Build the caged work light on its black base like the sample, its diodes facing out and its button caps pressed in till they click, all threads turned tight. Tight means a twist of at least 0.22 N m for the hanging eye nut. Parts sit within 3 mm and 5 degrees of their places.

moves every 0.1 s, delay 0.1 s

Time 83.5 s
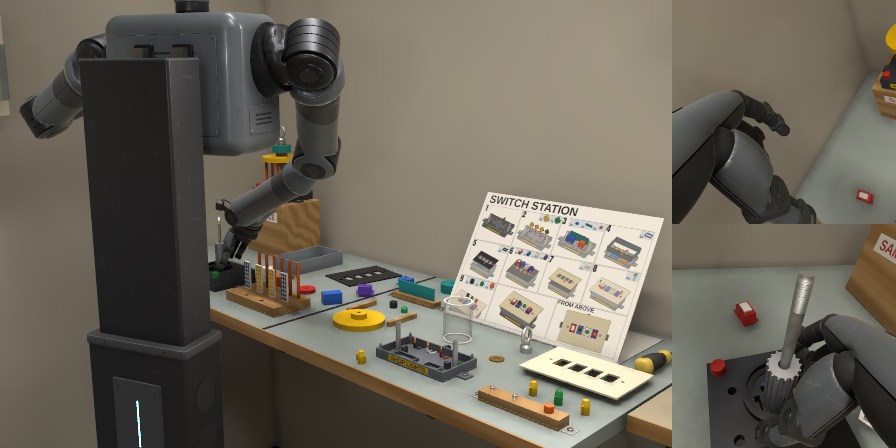C512 R424633736456589490490506599041t517508624i527587625m506543574r487540566e490550646 L396536753500600500524500403052t517500623i528407625m506456575r487460566e338532681

Rm500500497r500500497
R501500499t501513499i499487499m500500497r500500497
R502500498m500500497r500500497e506499500
R503500497m500500497r500500497e508498501
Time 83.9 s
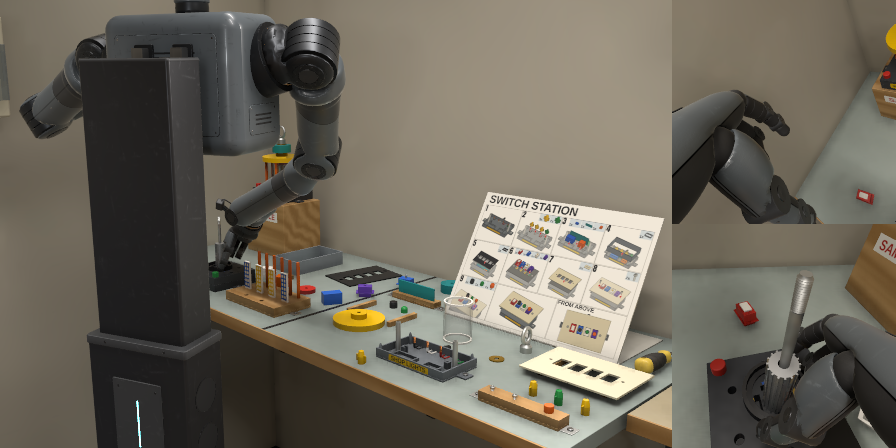C512 R425633735456589490490506599039t516509624i527586625m506543570r487540562e491550646 L396536753500600500524500403052t517500623i528407625m506456575r487460566e338532681

R503500496m500500497r500500497e509498500
R503500496e507498500
R501501497m500500497r500501498e504498501
Re501499501
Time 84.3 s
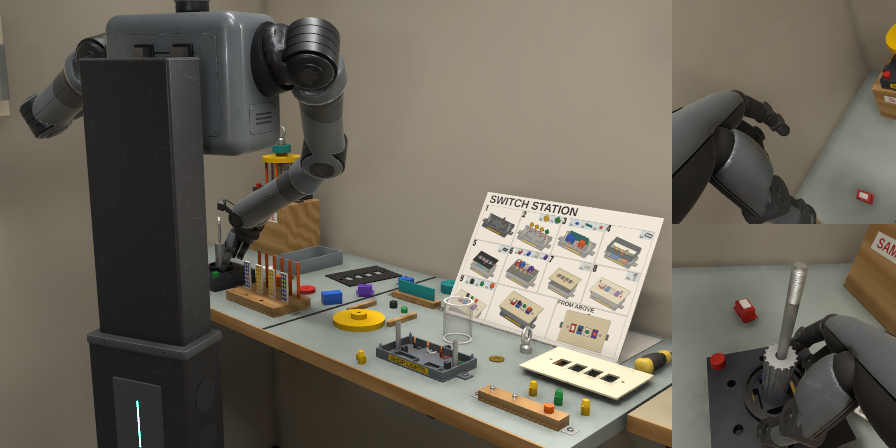C512 R426633734456589490490506599039t516509624i527586625m506544566r487541559e494549646 L397536753500600500524500403052t517500623i528407625m506456575r487460566e338531681

hold
Ri499487500m500501498r500501499
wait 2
R500500499
R500500498e503498501
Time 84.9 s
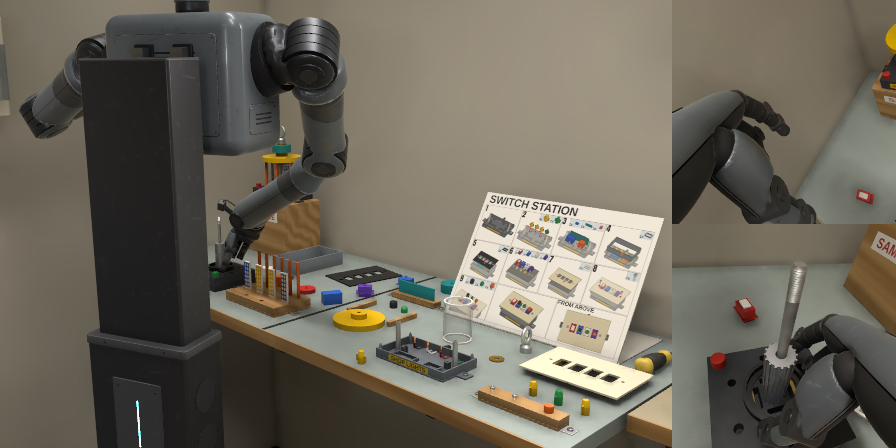C512 R426633734456589490490506599040t516509624i527586625m506545564r487542557e495550646 L397536753500600500524500403052t517500623i528407625m506456575r487460566e338532681

Re502498502
hold
hold
R499500500500500502500
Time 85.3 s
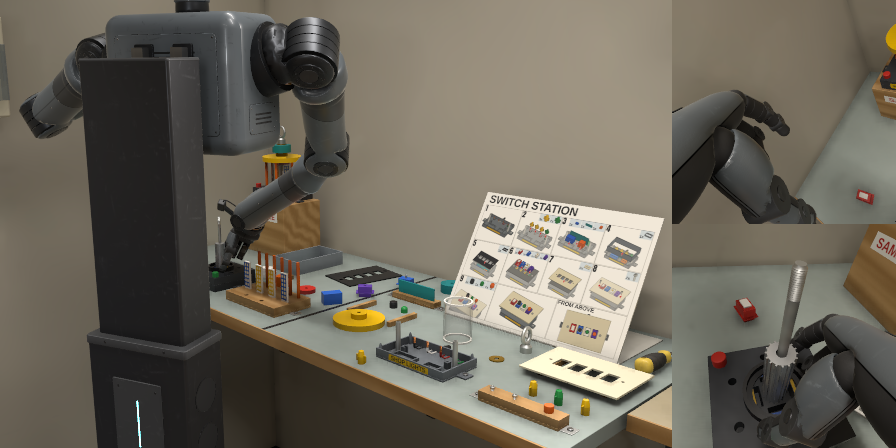C512 R426633733456589490490506599040t516509624i527586625m506545564r487542557e495549647 L396536753500600500524500403052t517500623i528407625m506456575r487460566e338532681

R500500500499501503500
R500500499499500503500
R500500500500500501500t502509500i499490500
R500500500t501503500i500497500
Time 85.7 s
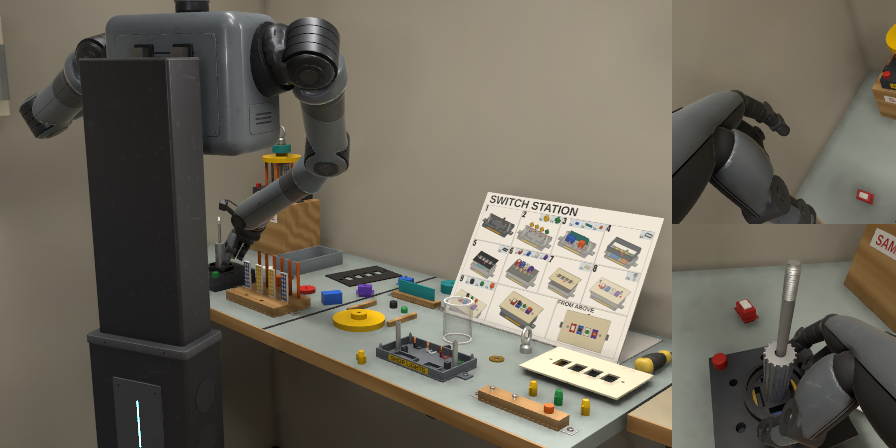C512 R426633733453587490490506599040t516509624i527586625m506545564r487542557e496549647 L396536754500600500524500403052t517500623i528407625m506456575r487460566e338532681

Rt500499500i500501500
Rt500499500i500501500
Rt500498500i500502500
Rt500498500i500502500
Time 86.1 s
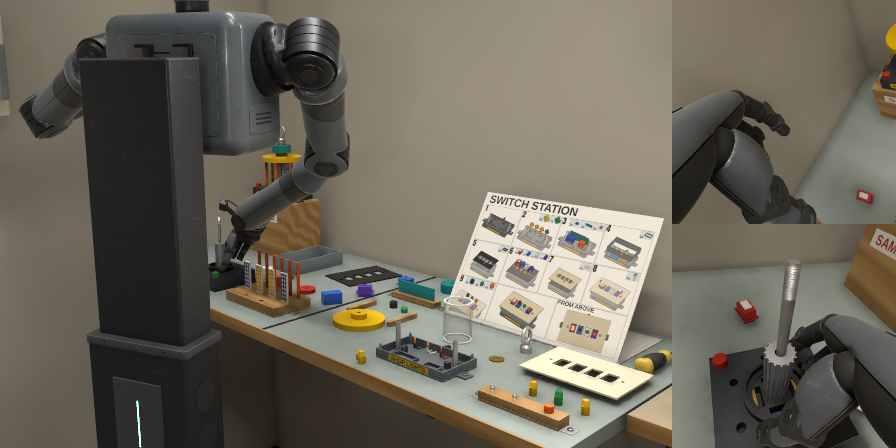C512 R426633733453588490491506599043t516507624i527588625m506545564r487542557e496549647 L396536753500600500524500403052t517500623i528407625m506456575r487460566e338532681

Rt500493500i501506500m500500502r500499501
Rt500493500i500507500m500500506r500499505
Ri500504500r500498506
Rt501497500m500500506r500499506
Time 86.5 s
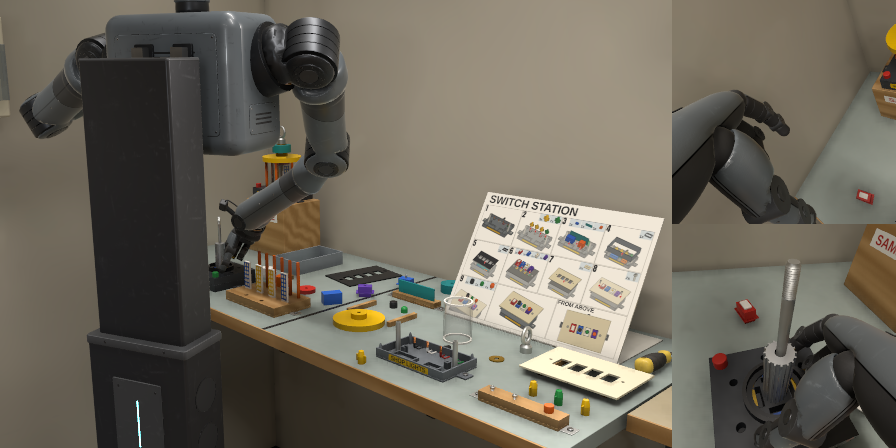C512 R426633733453588490491506599052t516501624i528594625m506544567r487541560e496549647 L396536754500600500524500403052t517500623i528407625m506456575r487460566e338532681

Ri500499500m500500505r500500505
Rm500499505r500500503
Rr500500502
Rm500500502
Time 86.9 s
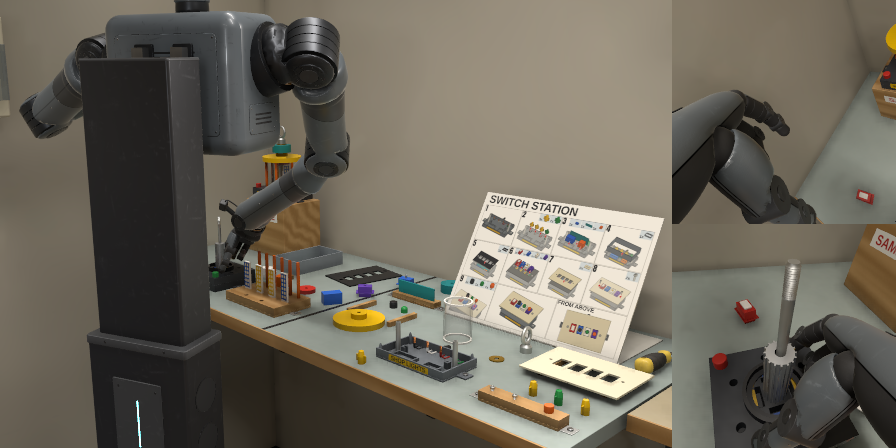C512 R426633733453588490491506599053t517499624i528594625m506544574r487540566e496549647 L396536754500600500524500403052t517500623i528407625m506456575r487460566e338532681

hold
hold
R500498500
R500490500
R501480501 L501501499t500497500i500503500
